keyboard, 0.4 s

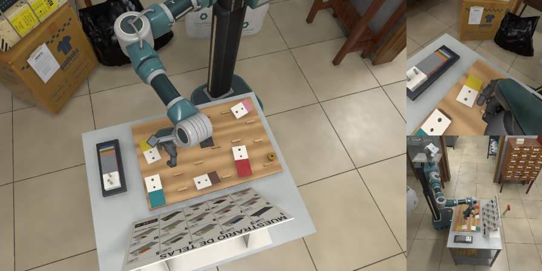R -98 814 310, -16 90 -40, -48 28 83, 35, tips 15 13 111, 15 81 112, 6 44 74, -10 40 66, -22 39 59. Base. Camera 946, 3 90 43, 100 -3 0

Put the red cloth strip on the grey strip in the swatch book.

> d65 f2 w9 k3 e22 l12 x1
